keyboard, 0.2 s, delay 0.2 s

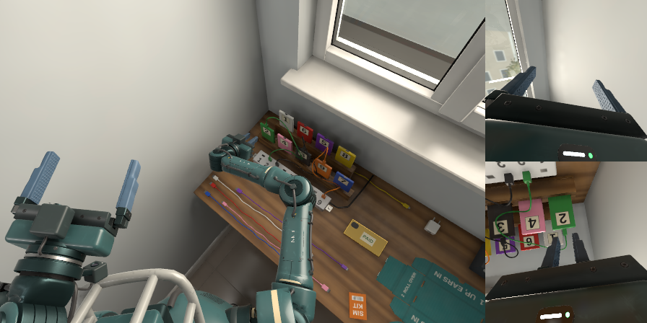R -112 940 534, 45 58 68, -85 3 53, 24. L -273 339 167, 6 11 99, -97 -21 9, 110. Base. Camera 1142, -14 90 42, 99 15 0

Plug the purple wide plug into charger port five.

R> a15 r1 s33 k4 q11 l1
